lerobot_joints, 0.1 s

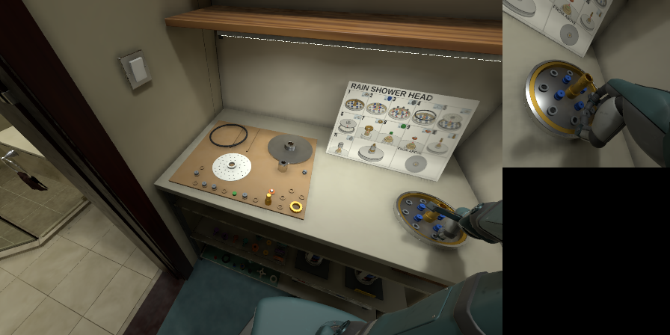R joints 41 1 130 11 0, 413 -288 38, 2 -1 -100, 75 -66 2, 4, tips 18 33 106, 19 59 108, 6 43 65. Torso joints 478. Base. Camera 19 192 581, 68 17 -72, 24 -97 0
{"j1.pos": 41.1, "j2.pos": 1.4, "j3.pos": 129.8, "j4.pos": 10.5, "j5.pos": 0.2, "grip.pos": 4, "thumb_x.pos": 17.5, "thumb_y.pos": 32.8, "thumb_z.pos": 106.3, "index_x.pos": 18.6, "index_y.pos": 59.4, "index_z.pos": 108.1, "middle_x.pos": 6.3, "middle_y.pos": 43.4, "middle_z.pos": 64.6, "t1.pos": 477.6, "forward.pos": 0.0, "left.pos": 0.0, "turn_left.pos": 0.0}

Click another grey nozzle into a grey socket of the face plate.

{"j1.pos": 41.3, "j2.pos": 1.6, "j3.pos": 129.9, "j4.pos": 10.1, "j5.pos": -0.1, "grip.pos": 0, "thumb_x.pos": 17.6, "thumb_y.pos": 35.2, "thumb_z.pos": 104.9, "index_x.pos": 19.2, "index_y.pos": 55.6, "index_z.pos": 106.5, "middle_x.pos": 6.3, "middle_y.pos": 43.4, "middle_z.pos": 64.5, "t1.pos": 477.6, "forward.pos": 0.0, "left.pos": 0.0, "turn_left.pos": 0.0}
